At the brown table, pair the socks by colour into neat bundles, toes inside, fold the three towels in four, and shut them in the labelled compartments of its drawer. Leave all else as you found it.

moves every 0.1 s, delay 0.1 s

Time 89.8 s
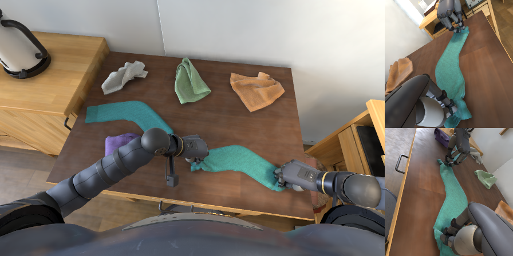C562 R572658281498600501421498561000t512543624i521543623m504553625r487547622l472549609e638552237 L503658301502600500404502474000t513455623i521455624m506448627r487453622l472451609e411623257 E500562

R503485513 L504486512500499500500m498514492
R503486512 L504486512
R502487511 L504487511
R502490509 L503490509
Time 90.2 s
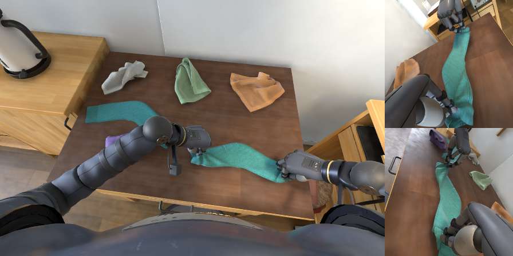C562 R573652286498600501421498561000t512543624i521543623m504553625r487547622l472549609e638550235 L505652306502600500404502473000t511453622i521457623m501446628r487453622l472451609e413622263 E500562

R502493506 L502493506
R501496503 L501496503
R500498501
L500500500
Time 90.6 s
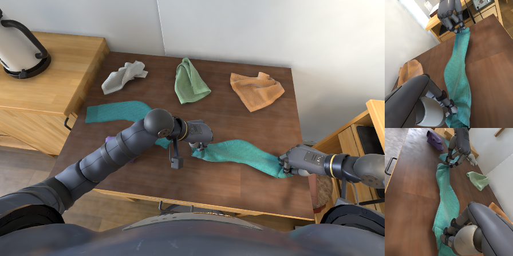C562 R574649289498600501421498561000t512543624i521543623m504553625r487547622l472549609e638548234 L506649309502600500404502473000t511452622i521457623m500447628r487453622l472451609e415622266 E500562

hold
hold
R501495505 L501495505
R502490511 L502489511
R502484517 L502483517
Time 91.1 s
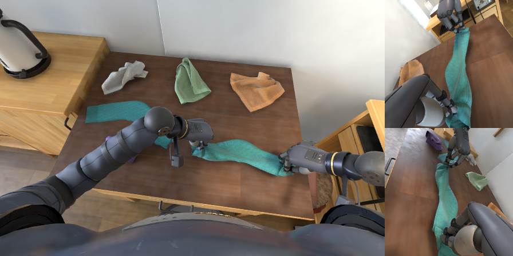C562 R574647290498600501421498561000t512543624i521543623m504553625r487547622l472549609e638548234 L507648310502600501404502473000t511452622i521457623m500447628r487453622l472451609e416621267 E500562

R502480522 L502480521
R501478524 L502478524
R501479525 L501479525
R500481526 L500481526
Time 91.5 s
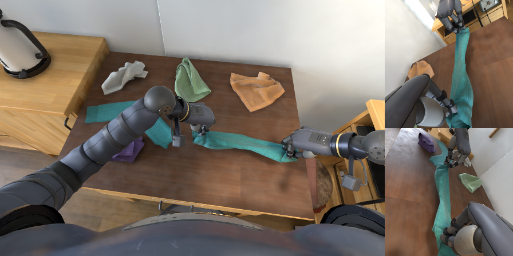C562 R575639300498600501421498561000t512543624i521543623m504553625r487547622l472549609e638547234 L508639320502600500404502473000t511452622i521457623m500447628r487453622l472451609e419618275 E500562

R498484526 L497484527
R491487526 L491486526
R484489525500501500500 L484489524
R478491521 L478491522500501500500
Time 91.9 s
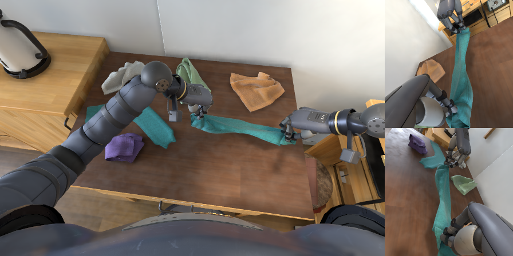C562 R572632312498600501421498561000t512543624i521543623m504553625r487547622l472549609e638551240 L505632331502600500404502473000t511452622i521457623m500447628r487453622l472451609e421614284 E500562

R475492518 L475492520
R473494517500501500500 L473494517
R472495515 L472495515500501500500
R471495514 L471495514
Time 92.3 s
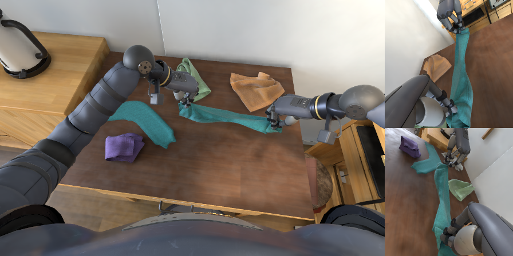C562 R561629320498600501421498562000t512543624i521543623m504553625r487547622l472549609e636557251 L494629340502600500403502474000t511452622i521457623m500447628r487453622l472451609e415609287 E500562

R470495513501501500500 L471496514500501500500
R470497512 L471497514
R470498512500501500500 L470498513
R470498512500501500500 L470498512500501501500e489495498
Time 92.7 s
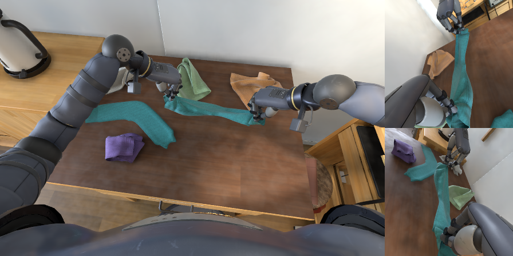C562 R548627326498600501422498563000t512543624i521543623m504553625r487547622l472549609e633563263 L481627346502600500403502475000t511452622i521457623m500447628r487453622l472451609e408606287 E500562

R470498511 L470499513
R470499510500501500500 L471500513500501500500
R469500510 L470500513500501500500
R469500510501501500500 L470500512500501500500
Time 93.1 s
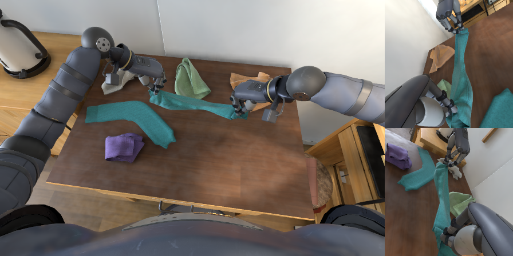C562 R535627331498600501423498564000t512543624i521543623m504553625r487547622l472549609e625570276 L467627352502600500403502477000t511452622i521457623m500447628r487453622l472451609e403603286 E500562

R469500509501502500500 L470499512500501500500
R469500508 L470499511500502500500
R469500508500501500500e476508524 L470500511
R469499508500501500500e476506523 L470501510
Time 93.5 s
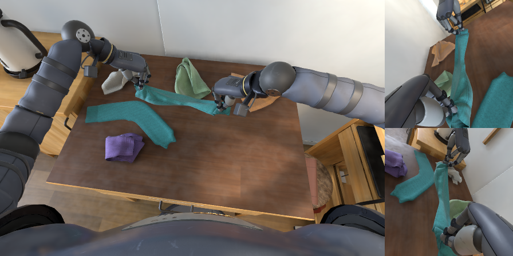C562 R521627335499600501424498565000t512543624i521543623m504553625r487547622l472549609e616576287 L454626357502600500402502479000t511452622i521457623m500447628r487453622l472451609e399600286 E500562

R469500507 L470500509500501500500
R468500506500501500500 L469499509
R468499506 L469499509500501501500
R468500506501501500500 L469500508500501501500
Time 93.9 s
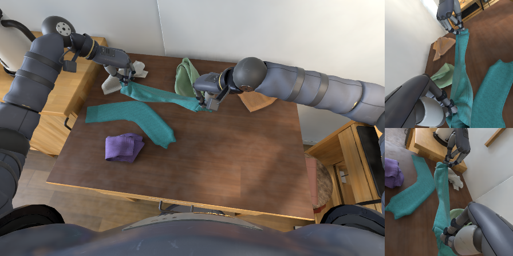C562 R507627338499600501425498567000t512543624i521543623m504553625r487547622l472549609e604579296 L440627362502600500402502480000t511452622i521457623m500447628r487453622l472451609e396596286 E500562

R469500505 L469500508
R468500504 L469500507
R468501504 L469501506
R468504504e471503512 L469503506
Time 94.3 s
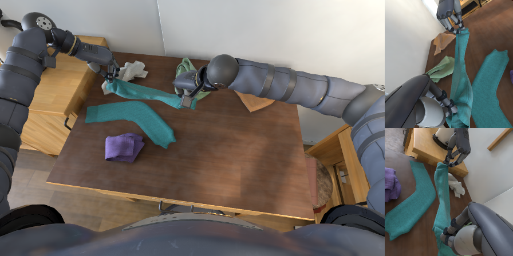C562 R492627341499600501426498567000t512543624i521543623m504553625r487547622l472549609e591582304 L426627365502600500402502481000t511452622i521457623m500447628r487453622l472451609e393593287 E500562

R470506504e472503510 L470506505
R473507503e474505507 L473507504
R477507502e478505505 L477507503
R483505501 L483505502
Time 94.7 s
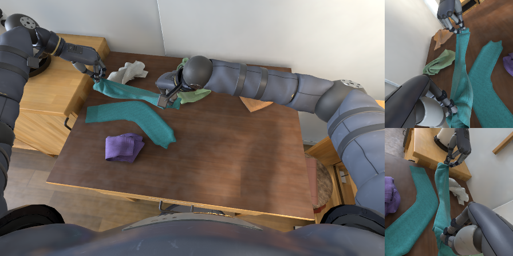C562 R479630342499600501426498567000t512543624i521543623m504553625r487547622l472549609e579584308 L414629367502600500402502481000t511452622i521457623m500447628r487453622l472451609e392589289 E500562

R488503500 L488503501
R494502500 L494501501
L499500500
hold
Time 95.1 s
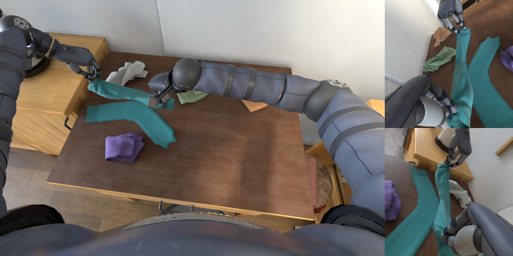C562 R475631343499600502426498567000t512543624i521543623m504553625r487547622l472549609e573585309 L409630368502600500402502481000t511452622i521457623m500447628r487453622l472451609e392588290 E500562

hold
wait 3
L500500500
R501501499 L500501500
R501503498 L500504499
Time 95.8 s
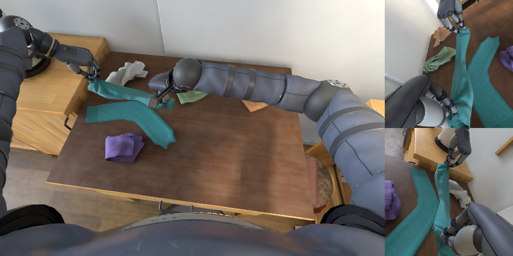C562 R475631343499600502426498567000t512543624i521543623m504553625r487547622l472549609e573585309 L409631368501600500402501481000t511452622i521457623m500447628r487453622l472451609e392588290 E500562

R501507497 L499507499
R501510495 L498510498
R501512493 L498512496
R501513491 L498512496
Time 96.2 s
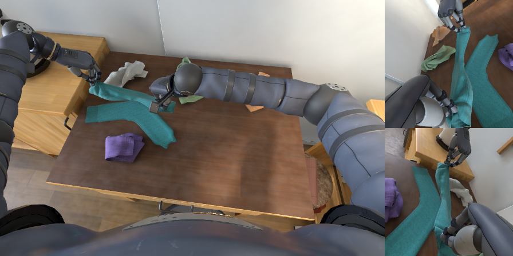C562 R475634341499600502426498567000t512543624i521543623m504553625r487547622l472549609e573587308 L408634367501600500402501481000t511452622i521457623m500447628r487453622l472451609e392589289 E500562

R501513491 L497512496
R500512491 L497512494
R499511490 L497511493
R499510489 L496510493
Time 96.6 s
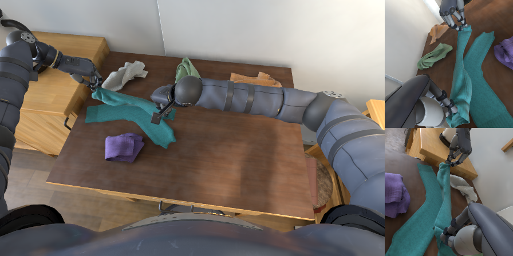C562 R475640337499600502426498567000t512543624i521543623m504553625r487547622l472549609e574591306 L407640365501600500402501481000t511452622i521457623m500447628r487453622l472451609e392591287 E500562

R498510489499500500500 L496510492
R498510489 L496510491
R498510489 L496510491
R498510489 L496510490
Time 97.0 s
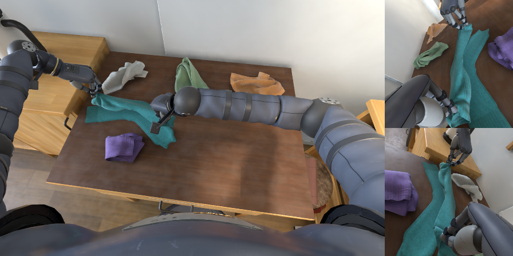C562 R475645332499600501426499567000t512543624i521543623m504553625r487547622l472549609e574594304 L405644361501600500402501481000t511452622i521457623m500447628r487453622l472451609e390593284 E500562

R498509490 L496509489
R498509491 L496508489
R498508492e499503498 L495507488
R498507493 L495507487
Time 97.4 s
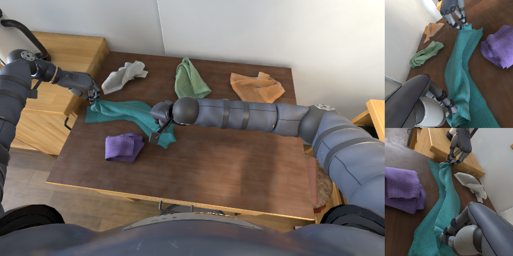C562 R474649328499600501426498567000t512543624i521543623m504553625r487547622l472549609e573597302 L403649357501600500402501481000t511452622i521457623m500447628r487453622l472451609e388595279 E500562

R498506494 L495507488
R498508493 L495508489
R498510492 L496510490
R498511492 L499511494
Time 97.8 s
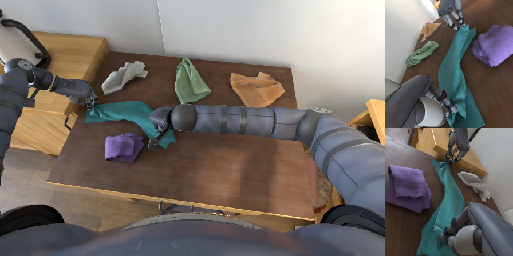C562 R473652325499600501426499567000t512543624i521543623m504553625r487547622l472549609e572599301 L401652351501600500402501481000t511452622i521457623m500447628r487453622l472451609e386597274 E500562

R498512493 L500511499
R498511494 L501512501
R498509496 L501510502
R499507497 L501507502
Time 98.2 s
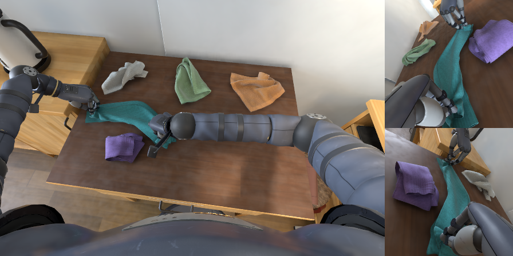C562 R472657322499600501426498567000t512543624i521543623m504553625r487547622l472549609e571602298 L401657351502600500402501481000t511452622i521457623m500447628r487453622l472451609e387598273 E500562

R500505498 L501504501
hold
R500500500
hold
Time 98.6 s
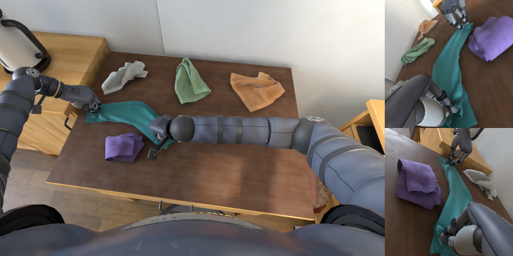C562 R471659321499600501426498567000t512543624i521543623m504553625r487547622l472549609e571603297 L401659351501600500402501481000t511452622i521457623m500447628r487453622l472451609e388599274 E500562

hold
R501497502 L500497502
R502493504 L501494505
R503489507 L503490507
R504487509 L504487508
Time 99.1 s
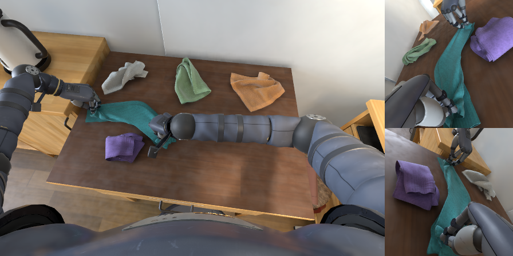C562 R472656323499600501426498567000t512543624i521543623m504553625r487547622l472549609e572602298 L402656353501600500402501481000t511452622i521457623m500447628r487453622l472451609e388598276 E500562

R504486509 L504485509
R504486510e504489508 L504485510
R504486510e504488508 L503486510
R503486510 L503486510
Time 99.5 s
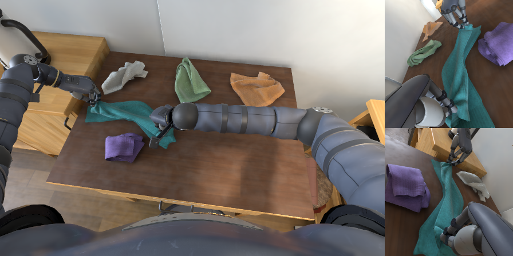C562 R474651327499600501426498567000t512543624i521543623m504553625r487547622l472549609e573599301 L403650357501600500402501481000t511452622i521457623m500447628r487453622l472451609e389596279 E500562

R503486510 L503486510
R504486511 L503486510
R504487511 L503486510
R504487511 L503487509
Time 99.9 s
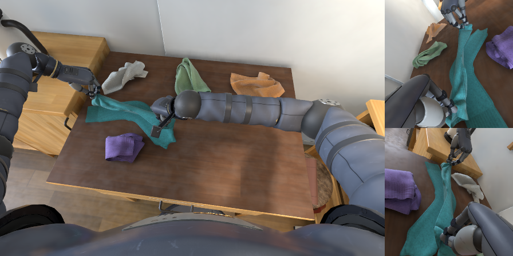C562 R475645332499600501426498567000t512543624i521543623m504553625r487547622l472549609e574595303 L405644361501600500402501481000t511452622i521457623m500447628r487453622l472451609e390594283 E500562

R504486511 L503487508
R504486510 L502486508
R504487510 L501486507
R504487511 L502487507
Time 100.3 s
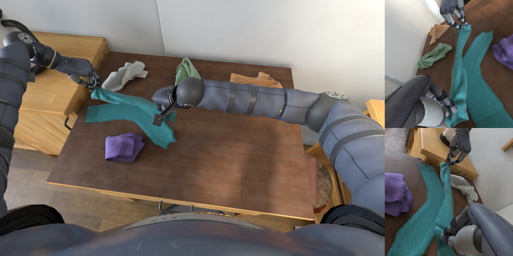C562 R477639336499600501426499567000t512543624i521543623m504553625r487547622l472549609e575591305 L406638365501600500402501481000t511452622i521457623m500447628r487453622l472451609e392591287 E500562

R504489512 L502490507
R504494512 L501494508
R503504509 L500504506
R501513505 L499513503
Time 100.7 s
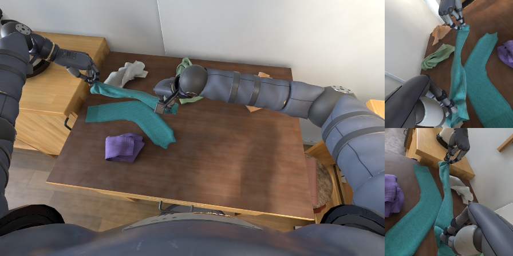C562 R478635342499600501426498567000t512543624i521543623m504553625r487547622l472549609e576588307 L406635369502600500402502481000t511452622i521457623m500447628r487453622l472451609e393588290 E500562

R499516499 L498516498
R498515496e499506497 L497515494
R497514492e498506497 L496513491
R496512490e498507496 L495511488
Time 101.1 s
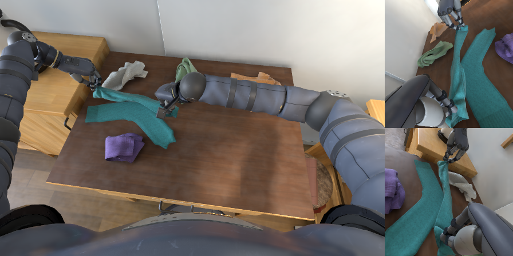C562 R478642341499600501426499567000t512543624i521543623m504554625r487547622l472549609e576590306 L405642367501600500402501481000t511452622i521457623m500447628r487453622l472451609e394590290 E500562

R496511489e498507496 L495511486
R496511488 L495510487
R496510488 L495510487
R495509488 L495510486
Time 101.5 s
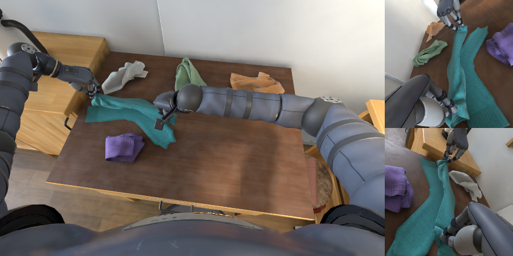C562 R476647336499600501426498567000t512543624i521543623m504554625r487547622l472549609e574593304 L403647362501600500402501481000t511452622i521457623m500447628r487453622l472451609e391593285 E500562

R495509487 L495509486
R495509486 L495509486
R495509486 L495509487e492502488
R495509486 L495509488
